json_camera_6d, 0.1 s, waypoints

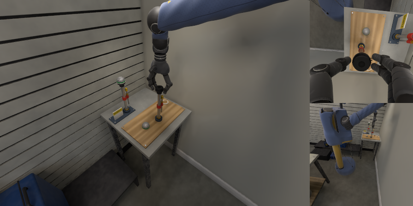R 27 -88 744, 0 76 65, -77 -42 49, 57, tips 0 -41 176, 15 39 178, -15 39 178. Base. Head 11 40. Camera 1463, 0 -76 -65
{"arm": {"position": [0.027, -0.088, 0.744], "rotation": [-0.640, 0.503, -0.580, -0.768, -0.417, 0.486], "gripper": 0.057, "thumb": [0.000, -0.041, 0.176], "index": [0.015, 0.039, 0.178], "middle": [-0.015, 0.039, 0.178]}, "base": [0.000, 0.000, 0.000], "head": [0.200, 0.702]}

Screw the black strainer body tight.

{"arm": {"position": [0.028, -0.089, 0.746], "rotation": [-0.118, 0.645, -0.755, -0.993, -0.078, 0.088], "gripper": 0.058, "thumb": [0.000, -0.041, 0.176], "index": [0.015, 0.039, 0.178], "middle": [-0.015, 0.040, 0.178]}, "base": [0.000, 0.000, 0.000], "head": [0.193, 0.705]}
